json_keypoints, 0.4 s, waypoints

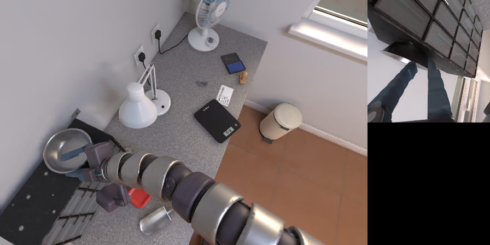R 167 860 1239, -19 80 -57, -74 -50 -45, 37. Camera 177 525 1874, 38 7 -92, 30 -95 5
{"arm": {"points": [189.9, 764.6, 1307.8, 187.6, 874.4, 1251.7, 145.5, 845.7, 1226.2]}}

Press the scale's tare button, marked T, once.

{"arm": {"points": [182.9, 708.2, 1336.3, 183.1, 817.8, 1279.8, 140.3, 790.0, 1254.5]}}
